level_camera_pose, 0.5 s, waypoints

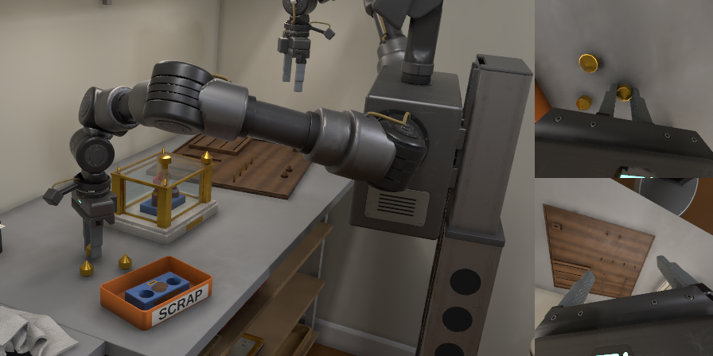R 94 341 1653, 0 100 0, 22 0 -97, 110. L -300 601 1134, -1 100 0, -57 -1 82, 24. Base. Camera 1423, 3 35 94, 100 -8 0
R523585663500600500522500403110 L425650533499600500443499582024 B500500500

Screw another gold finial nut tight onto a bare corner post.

R524585663 L426628541500600500411500546018
